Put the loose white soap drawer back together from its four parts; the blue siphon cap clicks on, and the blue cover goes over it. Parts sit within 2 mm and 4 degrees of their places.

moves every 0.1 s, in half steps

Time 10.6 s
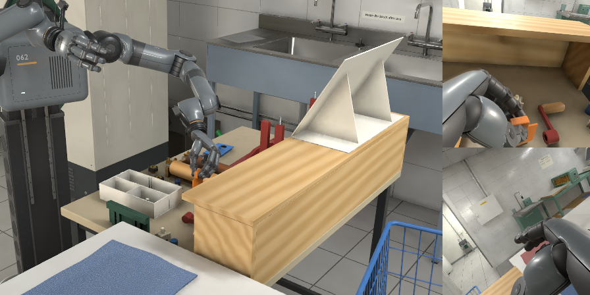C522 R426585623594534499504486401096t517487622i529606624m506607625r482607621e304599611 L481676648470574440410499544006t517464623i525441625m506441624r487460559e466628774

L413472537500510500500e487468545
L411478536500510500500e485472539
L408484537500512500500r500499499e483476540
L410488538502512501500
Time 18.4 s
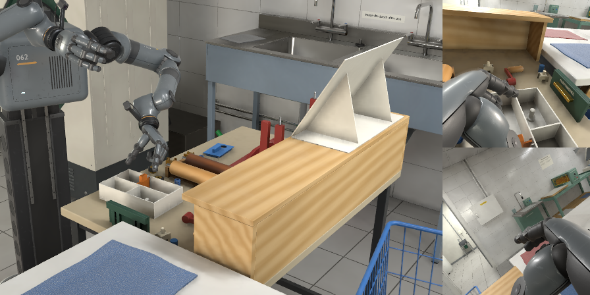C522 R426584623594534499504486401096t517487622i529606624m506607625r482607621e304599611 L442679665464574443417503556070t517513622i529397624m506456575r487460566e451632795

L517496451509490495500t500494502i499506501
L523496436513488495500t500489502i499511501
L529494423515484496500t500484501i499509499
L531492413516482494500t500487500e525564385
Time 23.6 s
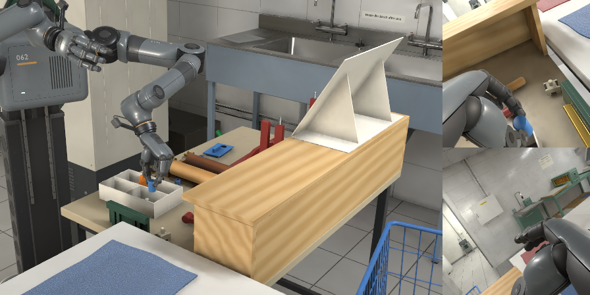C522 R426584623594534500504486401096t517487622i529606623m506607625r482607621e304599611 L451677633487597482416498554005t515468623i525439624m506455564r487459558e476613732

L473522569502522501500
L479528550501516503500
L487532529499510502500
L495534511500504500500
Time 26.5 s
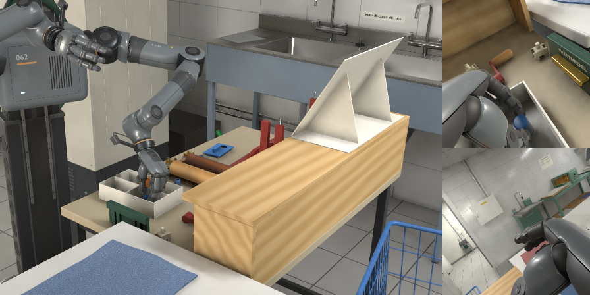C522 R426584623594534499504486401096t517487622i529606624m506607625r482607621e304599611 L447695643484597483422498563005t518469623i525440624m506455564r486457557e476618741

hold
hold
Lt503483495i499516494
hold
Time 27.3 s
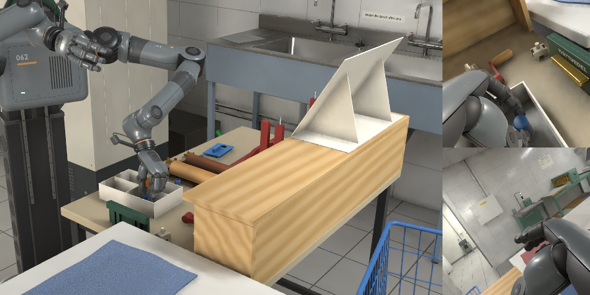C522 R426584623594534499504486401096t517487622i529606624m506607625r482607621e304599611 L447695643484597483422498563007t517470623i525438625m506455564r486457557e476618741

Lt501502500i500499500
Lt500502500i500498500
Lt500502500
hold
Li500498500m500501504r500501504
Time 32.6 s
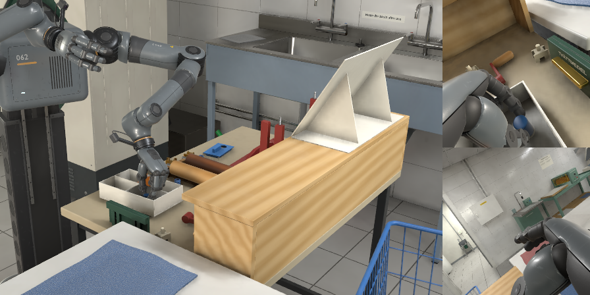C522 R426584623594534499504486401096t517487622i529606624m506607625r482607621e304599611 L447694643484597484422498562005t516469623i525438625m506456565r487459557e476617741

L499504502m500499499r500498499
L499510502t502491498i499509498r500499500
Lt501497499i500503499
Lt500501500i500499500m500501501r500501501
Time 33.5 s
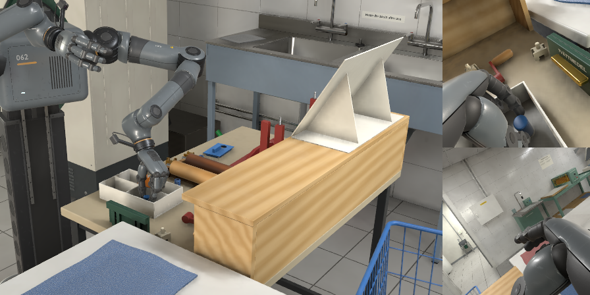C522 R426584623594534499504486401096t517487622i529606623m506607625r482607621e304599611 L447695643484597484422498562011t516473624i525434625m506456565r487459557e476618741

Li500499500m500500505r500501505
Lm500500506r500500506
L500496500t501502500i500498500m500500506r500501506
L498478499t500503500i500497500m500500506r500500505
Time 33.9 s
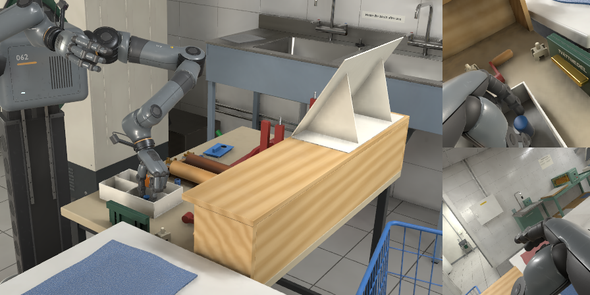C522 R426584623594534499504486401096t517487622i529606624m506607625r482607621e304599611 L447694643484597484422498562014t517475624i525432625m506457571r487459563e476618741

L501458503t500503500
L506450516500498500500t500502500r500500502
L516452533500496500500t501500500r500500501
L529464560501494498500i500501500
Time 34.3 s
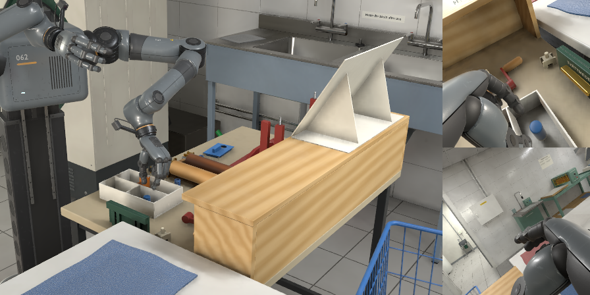C522 R426584623594534499504486401096t517487622i529606623m506607625r482607621e304599611 L449684648485597483421498561017t517477624i526430625m506457574r487460566e477611746

L539478582501490498500r500500501
L543486592501488498500
L542490594503488499500
L542492594503488499500
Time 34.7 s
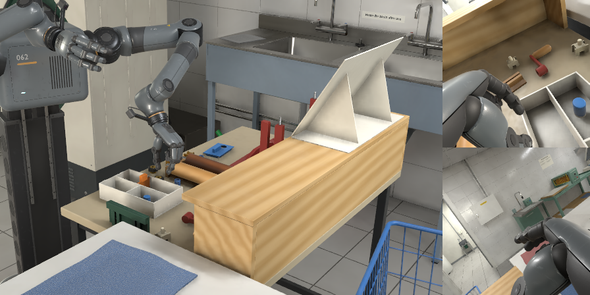C522 R426584623594534499504486401096t517487622i529606623m506607625r482607621e304599611 L459682668488598483416499554016t517476624i525431625m506457574r487460567e474598763

L544494595503488499500
L544496595503488499500
L544496595503488499500
L544496595503488499500
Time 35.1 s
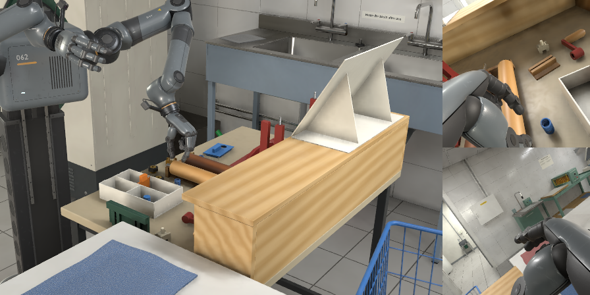C522 R426584623594534499504486401096t517487622i529606623m506607625r482607621e304599611 L469681688490598483411498545016t517476624i525431625m506457574r487460567e464581777

L544496595501490498500
L544496595501490498500
L546498596503488499500e443450526
L546500596503488499500
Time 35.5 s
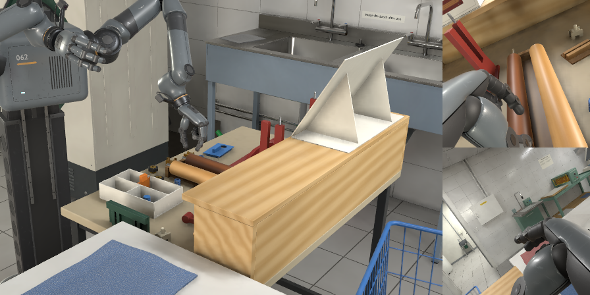C522 R426584623594534499504486401096t517487622i529606624m506607625r482607621e304599611 L478681709492598483407499538016t517476624i525431625m506457574r487460567e451568784

L546500596503488499500
L543500597503488499500
L544500595503488499500
L544502595503488499500
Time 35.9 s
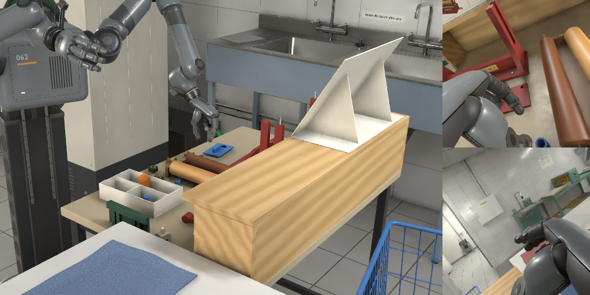C522 R426584623594534499504486401096t517487622i529606624m506607625r482607621e304599611 L488681729494599484404499529016t517476624i525431625m506457574r487460567e442560786

L545504593503488499500
L542506590503488497500
L537506581503490499500
L532506568501492498500
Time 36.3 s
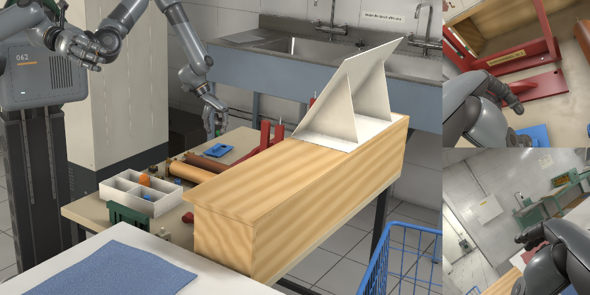C522 R426584623594534499504486401096t517487622i529606624m506607625r482607621e304599611 L497682748495599485402499522016t517476624i525431625m506457574r487460567e439559787

L526508557503492499500
L519510543503494499500e501514513
L513512532e499518517
L509508515500498500500
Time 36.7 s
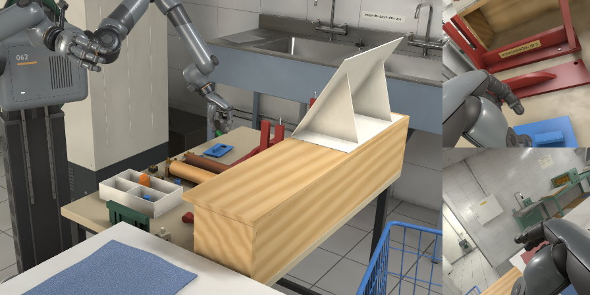C522 R426584623594534499504486401096t517487622i529606623m506607625r482607621e304599611 L501685756496599486402499518016t517476624i525431625m506457574r487460567e438562790

hold
L500500500
L498500499
hold
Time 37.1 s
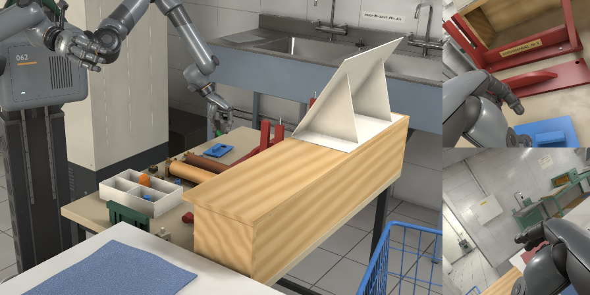C522 R426584623594534499504486401096t517487622i529606624m506607625r482607621e304599611 L501685756496599486402499518016t517476624i525431625m506457574r487460567e439562790

L498502499
L494514498
L487528494500498500500t500497500i500503500
L486540492t500496499i500503499r500500499
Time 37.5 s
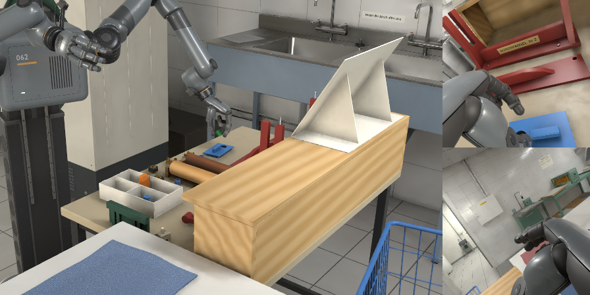C522 R426584623594534499504486401096t517487622i529606623m506607625r482607621e304599611 L500689755497599486401499517014t517475624i525433625m506457574r487460567e439565793

L488546493500498500500t500498500i500502500r500501500
L494544493
L498538495t500497499i500504499m500500499r500500499
L498528495t500499500i500501500m500500501r500499500
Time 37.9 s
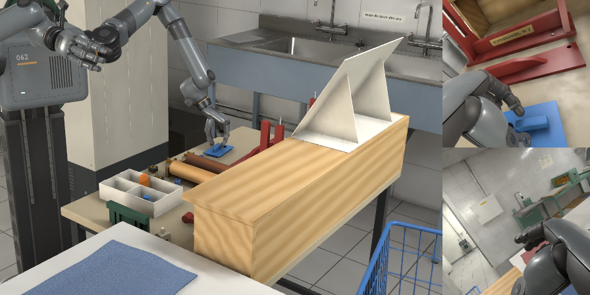C522 R426584623594534499504486401096t517487622i529606623m506607625r482607621e304599611 L499698754497599486401499517010t517473623i525436624m506457574r487460566e442574796

L497520497t500496500i500504500
L498510499m500500501r500500501
Li500504500
Lt500497500i500504500
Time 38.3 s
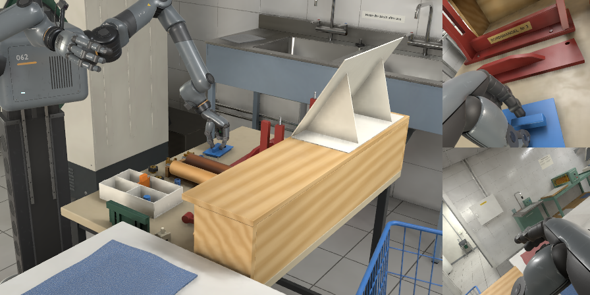C522 R426584623594534499504486401096t517487622i529606623m506607625r482607621e304599611 L498699753497599486401499517006t517470623i525439625m506457575r487460567e443576797

Lt500496500i500504500
Li499504500
Lt499496500i499504500
Lt499500500i500501500
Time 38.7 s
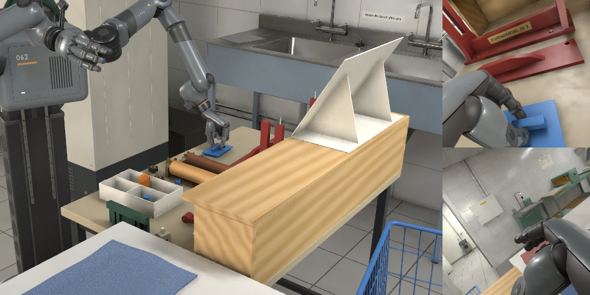C522 R426584623594534499504486401096t517487622i529606623m506607625r482607621e304599611 L498699753497599486401499517001t517467624i524442625m506457575r487460567e443576797

Lt500496499i500504498m500500498r500500498
Lt501495499i500505498m500500497r500500497
Lt501493498i499506498
L500498500m500500497r500500497
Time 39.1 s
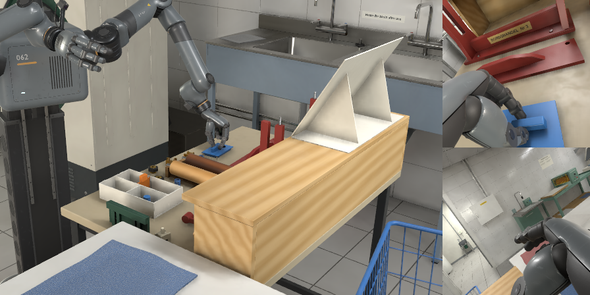C522 R426584623594534499504486401096t517487622i529606623m506607625r482607621e304599611 L498699753497599486401499517000t517466623i524443625m506457572r487460564e443576797

L500484500m500500497r500500497
L499464497t501495499m500500497
L494446489500496500500m500500497r500500497
L491434476500492500500
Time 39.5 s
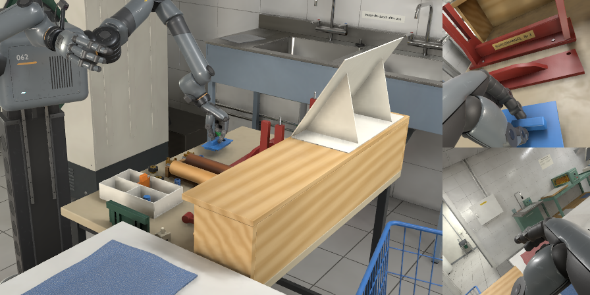C522 R426584623594534499504486401096t517487622i529606623m506607625r482607621e304599611 L498691752497599486401499514000t516466623i524443625m506456569r487460561e440571796

L482430455498486499500m500500497r500499498
L473434436498478499500
L463444423499472502500
L458454415499470502500
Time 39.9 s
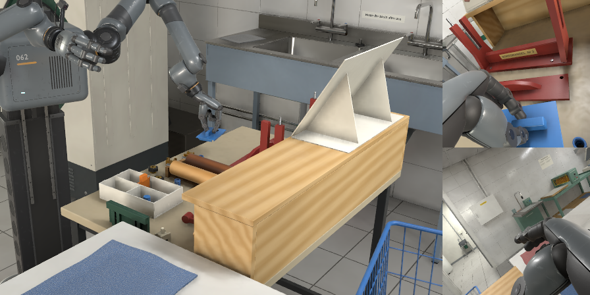C522 R426584623594534499504486401096t517487622i529606623m506607625r482607621e304599611 L491677738500599485400499497000t516466623i524443625m506456566r487459559e434563794

L458464410499468502500
L457472408499466502500
L456478405499466502500
L456482405500466500500
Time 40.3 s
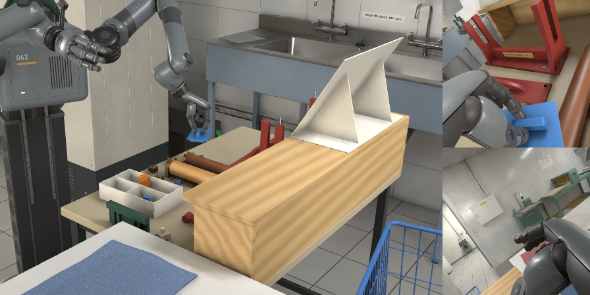C522 R426584623594534499504486401096t517487622i529606624m506607625r482607621e304599611 L482671718503599485404499472000t516466623i524443625m506457566r487459559e445569791

L454488404500464500500
L454490404499464502500
L454494404501466503500t502495498m500499500r500499499
L452496403502466501500e585570373
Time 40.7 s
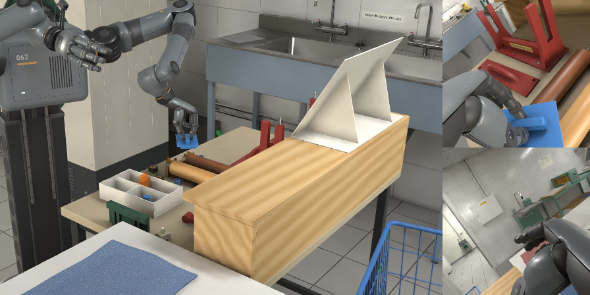C522 R426584623594534499504486401096t517487622i529606624m506607625r482607621e304599611 L472669698507599487415499448000t517466623i524443625m506456566r487458559e467584772

L450498403502464501500e564566356
L452500403502464501500
L452504403500466500500e521548359
L452508403500466500500e503524360
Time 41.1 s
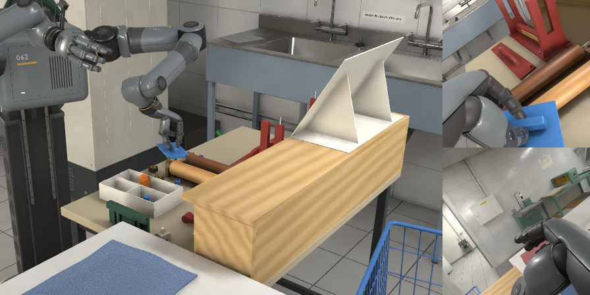C522 R426584623594534499504486401096t517487622i529606623m506607625r482607621e304599611 L462669678511599490431500427000t517466623i524443625m506456566r487458558e477596742

L452510403499464502500e487504364
L454512404499464502500e472496368
L454516404500466500500e461490377
L457520408500468500500e454490389
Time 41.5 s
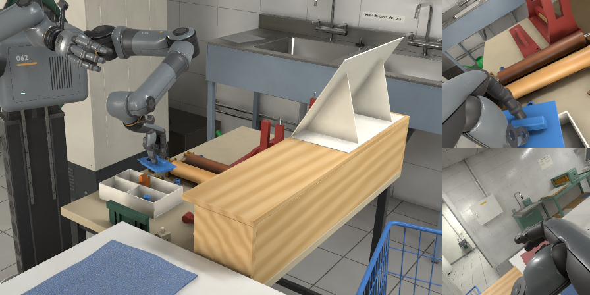C522 R426584623594534499504486401096t517487622i529606623m506607625r482607621e304599611 L452672657513599494453501412000t517466623i524443625m506456566r487458558e472596713

L461526418497470501500e448496402
L466530427497474501500e450502420
L473532441497480501500e457514438
L481534457499484502500
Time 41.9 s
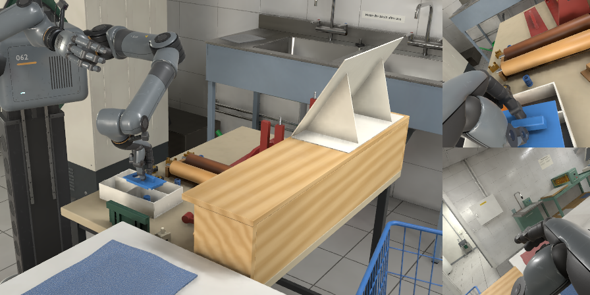C522 R426584623594534499504486401096t517487622i529606623m506607625r482607621e304599611 L445678643514599496470501405000t517466623i524443625m506456566r487458558e461597694

L491534476499490502500
L496530489
L499518497498500499500
hold
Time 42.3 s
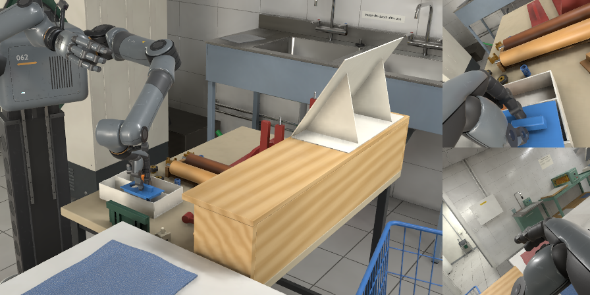C522 R426584623594534499504486401096t517487622i529606623m506607625r482607621e304599611 L444684640514599496473500404000t517466623i524443625m506456566r487458558e457602691

hold
hold
L502484501
L504472502502498501500
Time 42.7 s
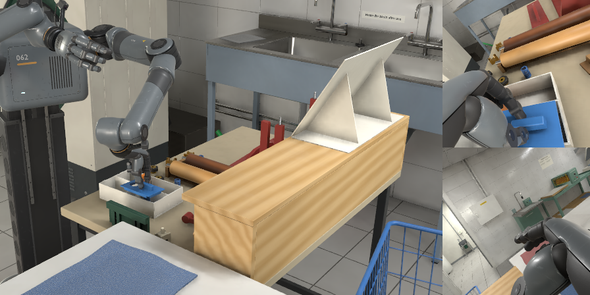C522 R426584623594534499504486401096t517487622i529606624m506607625r482607621e304599611 L445681640514599496473500404000t517466623i524443625m506456566r487458558e458601691

L510480507504496500500
L515498511508496497500e498494499
L513514510e494498493
L506522502e491500490
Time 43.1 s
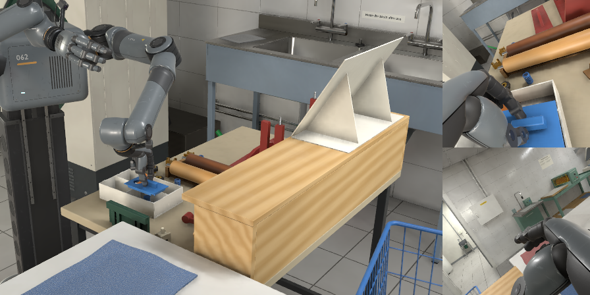C522 R426584623594534499504486401096t517487622i529606623m506607625r482607621e304599611 L447682642516599501475505403000t517466623i524443625m506456566r487458558e458600691

L502516501502500501500
hold
hold
hold
L500500500
